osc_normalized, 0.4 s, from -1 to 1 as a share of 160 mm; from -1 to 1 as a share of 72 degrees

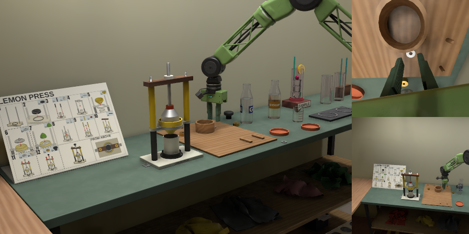R 929 -93 40, 0 0 -100, 91 -42 0, 31. Base. Camera 583 1677 536, 27 -93 -25, -96 -27 -3

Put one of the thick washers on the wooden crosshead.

[0.013, -0.004, -0.163, 0.000, 0.000, 0.000, 0.40, 0.000, 0.000, 0.000]
